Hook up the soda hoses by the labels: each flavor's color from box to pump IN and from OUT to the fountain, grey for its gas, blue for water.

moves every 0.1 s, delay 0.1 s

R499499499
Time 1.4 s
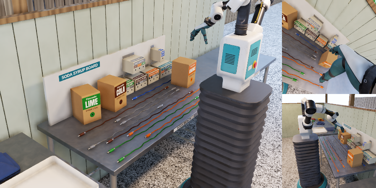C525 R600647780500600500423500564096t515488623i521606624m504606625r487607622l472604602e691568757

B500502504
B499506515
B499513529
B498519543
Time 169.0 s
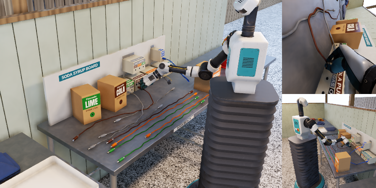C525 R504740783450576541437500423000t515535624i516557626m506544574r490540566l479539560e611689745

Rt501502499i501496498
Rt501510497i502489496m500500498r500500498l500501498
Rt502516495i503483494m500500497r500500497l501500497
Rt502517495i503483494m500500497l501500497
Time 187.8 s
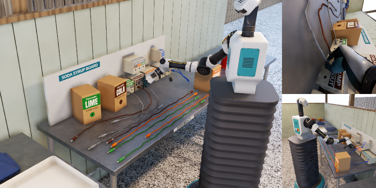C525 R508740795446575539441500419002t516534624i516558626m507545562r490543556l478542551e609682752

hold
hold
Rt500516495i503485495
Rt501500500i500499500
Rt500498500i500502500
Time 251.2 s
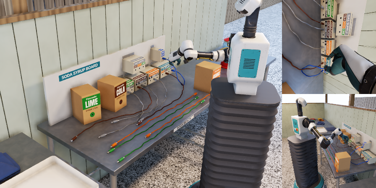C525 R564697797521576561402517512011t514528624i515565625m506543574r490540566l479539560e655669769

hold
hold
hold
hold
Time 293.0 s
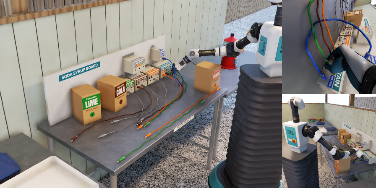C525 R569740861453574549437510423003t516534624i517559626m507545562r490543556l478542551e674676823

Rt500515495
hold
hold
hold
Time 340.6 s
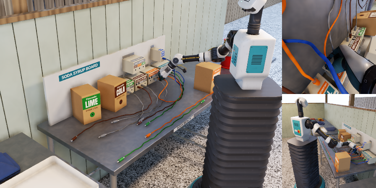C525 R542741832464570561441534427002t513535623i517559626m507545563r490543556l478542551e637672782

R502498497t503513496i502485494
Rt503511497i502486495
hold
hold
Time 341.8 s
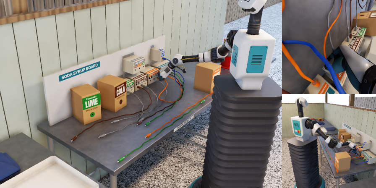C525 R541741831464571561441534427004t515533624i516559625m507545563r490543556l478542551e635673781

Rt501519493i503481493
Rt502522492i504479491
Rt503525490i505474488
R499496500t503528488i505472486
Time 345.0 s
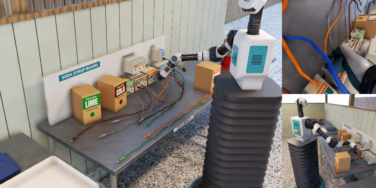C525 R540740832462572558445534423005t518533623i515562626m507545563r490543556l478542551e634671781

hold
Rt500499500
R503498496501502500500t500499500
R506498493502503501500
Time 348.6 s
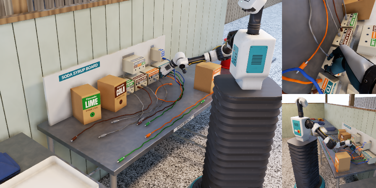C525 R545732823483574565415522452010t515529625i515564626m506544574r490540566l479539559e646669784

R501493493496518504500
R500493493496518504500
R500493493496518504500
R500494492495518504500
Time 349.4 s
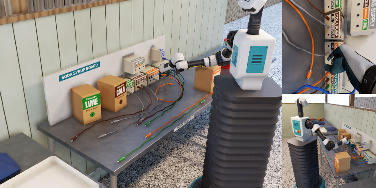C525 R546728817508582556400506505010t515529625i515564626m506544574r490540566l479539560e645678777

R504500495496518504500
R505502498496517504500
R505503500496517504500
R505504501496518504500
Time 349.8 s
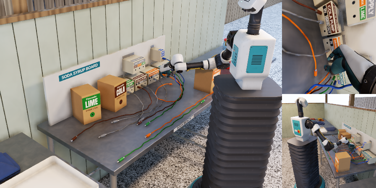C525 R548729816515586548404502527010t515529625i515564626m506544574r490540566l479539560e643681774

R504505502496518504500
R504505503496518504500
R504505503496518504500
R504505503496516504500
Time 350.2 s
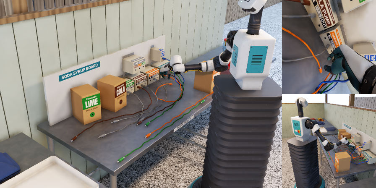C525 R551733817522591536416498555010t515529625i515564626m506544574r490540566l479539560e639685770

R505507503496514503500
R505509503498511502500
R506511504499505501500
R505508503
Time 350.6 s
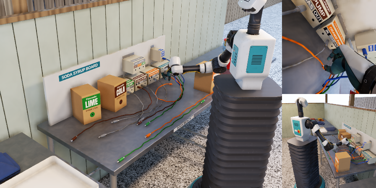C525 R553737819524593529426498567010t515529625i515564626m506544574r490540566l479539560e638687768

hold
R501499500
hold
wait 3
R499499500
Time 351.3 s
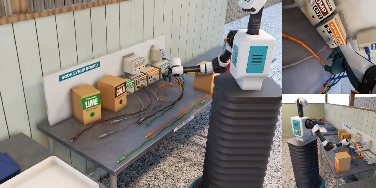C525 R553738819524593529426498567010t515529625i515564626m506544574r490540566l479539560e638686768

hold
hold
hold
R504504503
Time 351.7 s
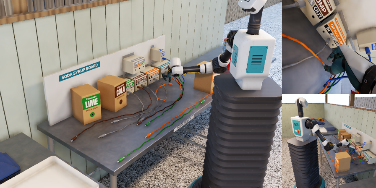C525 R553739820524593529426498567010t515529625i515564626m506544574r490540566l479539560e638687768

R507509507
R509512509
R508512508
R507511507
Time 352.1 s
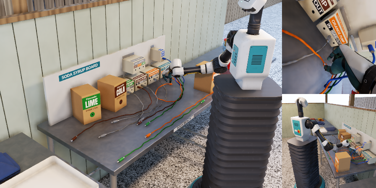C525 R556743823524593529426498567010t515529625i515564626m506544574r490540566l479539560e639686768

R506509505
R504507504
R503505503
R502504502
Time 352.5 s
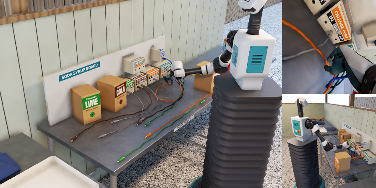C525 R558747825524593529426498567010t515529625i515564626m506544574r490540566l479539560e639687768

R502503501
hold
hold
hold
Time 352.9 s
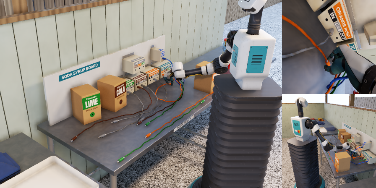C525 R559749826524593529426498567010t515529625i515564626m506544574r490540566l479539560e639687768

Rt500506500i501494500
R500499499
Rt500506500i501494500
Rt500502499i500497499
Rt501512496i502487496m500500499r500501499l500500499
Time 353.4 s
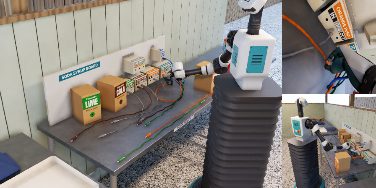C525 R559749826524593529426498567005t515533625i516561626m506544574r490540566l479539560e639687768

Rt503523491i504477490m500500497r500500497l501500497
Rt504530487i506471486
Rm500500497r500500497
Rm500500497r500500497l501500497
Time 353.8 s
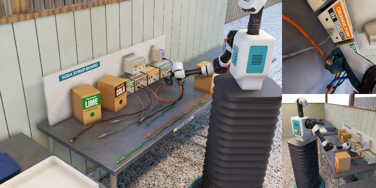C525 R559749826524593529426498567002t515534624i516559625m506544571r490540563l479539557e639687768

Rt504529487m500500497
Rm500500497r500500497
Rm500500497r500500497l500500498
hold
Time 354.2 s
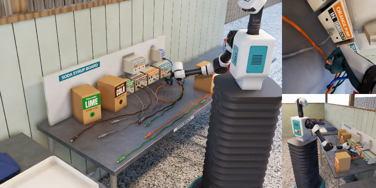C525 R559749826524593529426498567002t515535624i516559625m506544567r491540559l480539554e639687768

R497492495501499500500m500500497r500501498l500501498
R492481488501497499500
R490476486502493497500m500500497r499501499l500501499
R492482488504487495500
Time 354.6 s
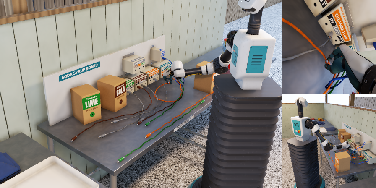C525 R556743823524592532422499563002t515535624i516559625m506544564r490541558l479540552e640686768

R495489491504484494500m500501498r499501499l500501499
R496490492504483493500
R497490493504483493500
R497491493504483494500r500502499l500501499
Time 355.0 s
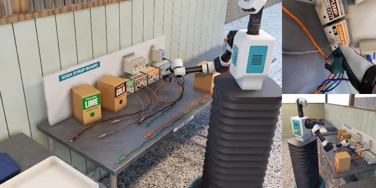C525 R554740820524588542411503545002t515535624i516559625m506545563r490541557l479541551e641686769

R497491492504483494500
R496490492505484494500
R496490492505483493500
R496491492504483493500
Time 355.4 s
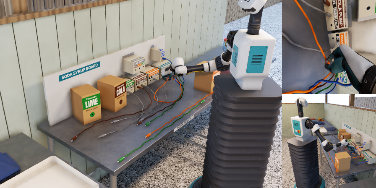C525 R552736818520582553403509522002t515535624i516559625m506545563r490543556l478542551e644684771

R496491493504483494500
R496490495504483494500
R496490496504483493500
R495490496504484493500
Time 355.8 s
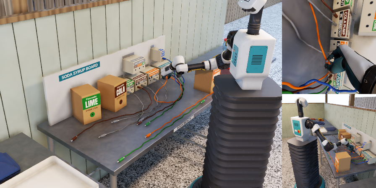C525 R550732816512576563402520495002t515535624i516559625m506545563r490543556l478542550e646681775

R494491498504484494500
R494491500505483494500
R495491502505483494500
R495493504504483494500
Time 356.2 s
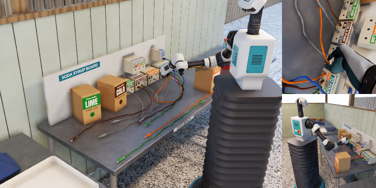C525 R547729816502571570408530473002t515535624i516559625m506545563r490543556l478542550e646677778

R495494506504483493500
R495496507504484493500
R495498507505483494500
R497501507504483494500
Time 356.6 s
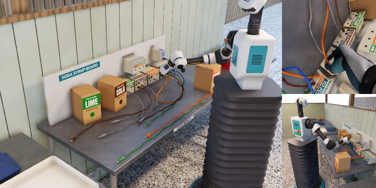C525 R545727819493567574419539456002t515535624i516559625m506545563r490543556l478542550e644674780

R499503508504483493500
R499505507505483493500
R500508506504484494500
R501511507504486495500
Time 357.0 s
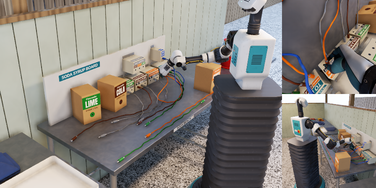C525 R544730823479563574439551439002t515535624i516559625m506545563r490543556l478542550e642673781

R501513508503490496500
R500516509
R499515509
R500513507
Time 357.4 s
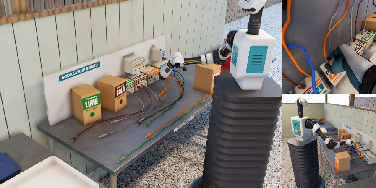C525 R543737827474562574446554435002t515535624i516559625m506545563r490543556l478542550e639676779

R500507504
hold
hold
R501498499
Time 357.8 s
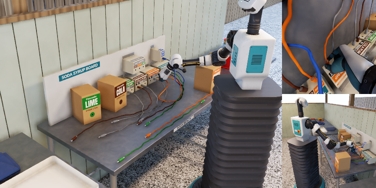C525 R543740829475562574446554436002t515535624i516559625m506545563r490543556l478542550e637677777

hold
hold
R499498500500499499500
R497499502499498498500
R496499502
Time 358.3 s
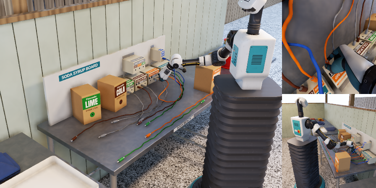C525 R543740829474563573448555435002t515535624i516559625m506545563r490543556l478542550e636677777

R497499501
R498498500
R498498500
R498498501
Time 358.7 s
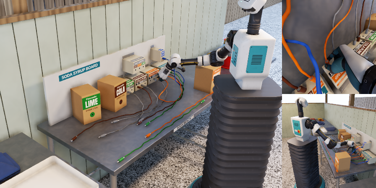C525 R542740830474564573448555434002t515535624i516559625m506545563r490543556l478542550e634678776

R498498501
R498498500
R498498500
hold
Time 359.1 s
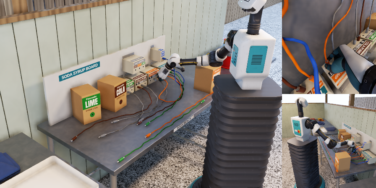C525 R541740831474564573448555434002t515535624i516559625m506545563r490543556l478542550e632678776

hold
hold
R499498501
R498497502500499499500
R497497503499498499500
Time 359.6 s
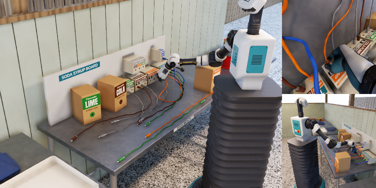C525 R540740831474564572449555434002t516535624i516559625m506545563r490543556l478542550e631678776

R496497503499498499500
R495497504500498499500
R495497504
R496498503500499500500
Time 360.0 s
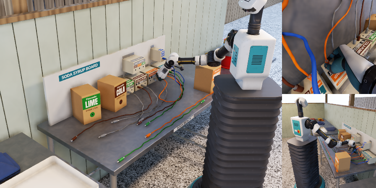C525 R539740832473565571451555432002t517535624i516559625m506545563r490543556l478542550e628677775

hold
R498497502
hold
hold
R499499500
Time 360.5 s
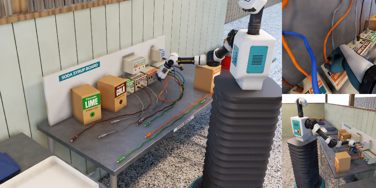C525 R539740832473566570452554431002t518535624i516559625m506545563r490543556l478542550e627677775

R500500499
R500500499
hold
R500499499
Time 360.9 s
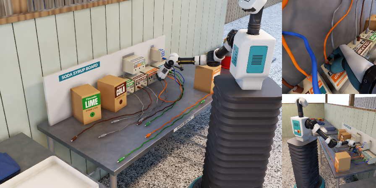C525 R539740832473565571452554431002t518535624i516559625m506545563r490543556l478542550e628677775

hold
Ri506471486
Rt500521492i504479491m500500502r500499502l500499501
Rt498507497i501494497m500499504r500499504l501499503
Rt497496500i499504500m500499509r500497507l501498508
Rt497495500i499505500m500499506r500498508l500498505
Rt497495500i499505500m500500503
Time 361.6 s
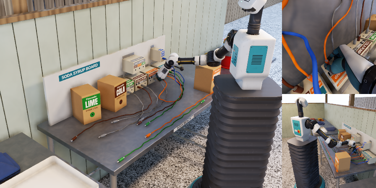C525 R539740832473565571452554431005t516532624i515561625m506544569r490541561l479540556e628677775

Ri499505500m500500503r500500502l500500502
Rt500499500m500500503r500500501
R500499497m500500504
R503499495501502501500m499500505l501500501
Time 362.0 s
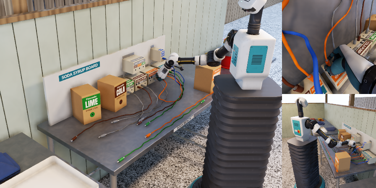C525 R539740833473565571452554431009t515529624i515564625m507543572r490540566l478540559e628677776

R506499492502504501500i499504500m499501505
R508500490502504501500
R508499490501503502500m500501501
R506499493501502501500i499502501m500500499
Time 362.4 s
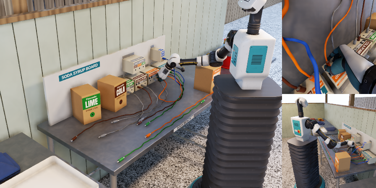C525 R542740830475563573447554435011t515529624i515566625m506544577r490540566l479539559e634678776

R503499496
Rm500500498
hold
Rt500504501i501494500
R501499498i501493500
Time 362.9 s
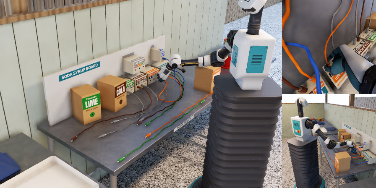C525 R542740829475563574446555436011t515529624i515566626m506544575r490540566l479539559e635678776

Rt500504500i501493499
R501499499t500506500i501493500
Rt500506500i501494500
Rt500505500i500495500
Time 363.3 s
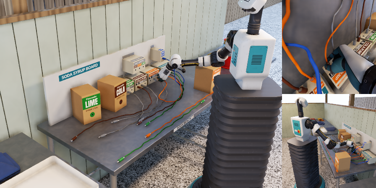C525 R543740829475563574446555436001t515535625i516558626m506544574r490540566l479539559e635678776

Rt500502499i500497499
Rt500508497i501491497m500500499
R501497499t501513496i502485495m500500497r500500497l500500498
R500496499t502517494i503482493
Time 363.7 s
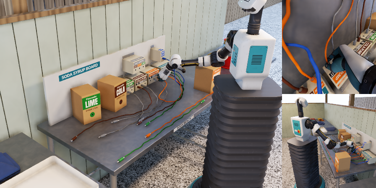C525 R543740829475563574446555436000t515536625i516556626m506544574r490540566l479539559e635678776

R499496500m500500497r500500497l501500497
R497496501m500500497r500500497
R496496502m500500497r500500497l501500498
R496496503m500500497r500500497l500500498
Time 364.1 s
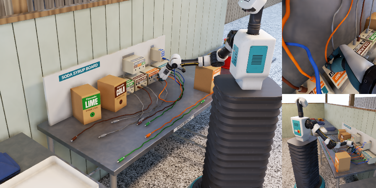C525 R542740829476563574447555436000t515537625i516555626m506544569r490540561l479539556e634678776

R496497503
Rm500500497r500501497l500500498
hold
hold
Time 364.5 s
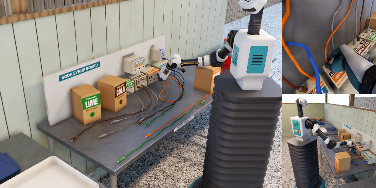C525 R542740830476563574447555435000t516537625i516555626m506544566r490540558l479540553e634678776

R494495502m500500497r500501498l500501498
R492495502
R491495504
R491495506m500501499r499501499l500501499
R491495507
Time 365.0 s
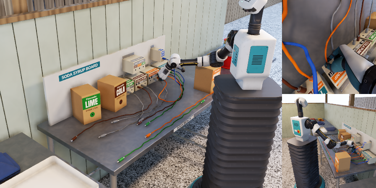C525 R541740829476564573447555435000t518537624i516555626m506544564r490541557l479541551e632679775

R490495507
R489495508
R489494509
hold
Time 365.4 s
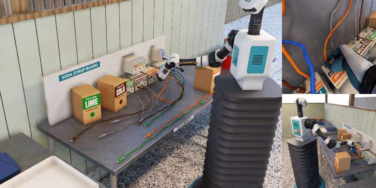C525 R540739830477564573447555435000t520537624i516555626m506545563r490542556l478541551e629679775

R491495506
hold
hold
R497496502t496514495i502486495r500501500l500500501
R501498498t496506498i501495498m500499504r500499502l500500503
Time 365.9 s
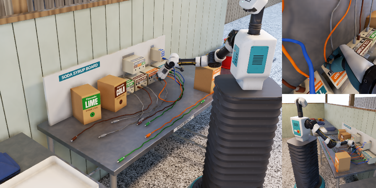C525 R540739830476564573447555435000t520537625i516555626m506545563r490542556l478541551e630679775

R502498497t495496499i499506499m500497506r500499506l501498507
Rt496493500i499509500m500499506r500499509l501498504
R501493497t496492500i499510500r500499507l500499502
R504488496m500500502r500500504l500500502
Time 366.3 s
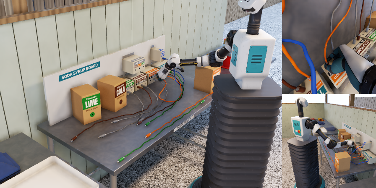C525 R540739830475563574447555436007t515530624i515562625m506543570r490540564l478539556e633678776

R508483493t499498500i499505500m500500502r500500502
R509479490i500501500m500500502
R506472482499500501500t501501500i500499500m500500502l501500502
R503468474497500502500m500500502
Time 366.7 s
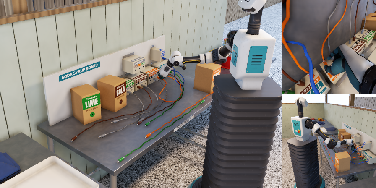C525 R543730826475563574446554436011t514528624i515566626m506543572r490540566l478540558e641672782

R502469466497500503500m500500502
R503474462497500503500
R505477459497500502500
R504481460496499502500
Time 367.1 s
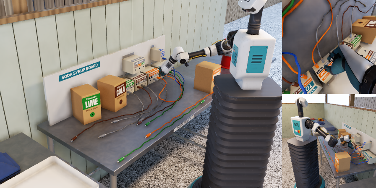C525 R545719811472565571444549433010t515529624i515565626m507543574r490540566l479539559e647658790

R496494467496493503500
R486508476496486504500
R479514475495483504500
R476512469494483504500
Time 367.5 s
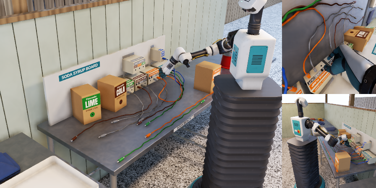C525 R540721798458567561454542422010t515529624i515565626m507543574r490540566l479539559e647664787

R475509462493484503500
R476506458492484502500
R478501455491484501500
R481497454491485500500
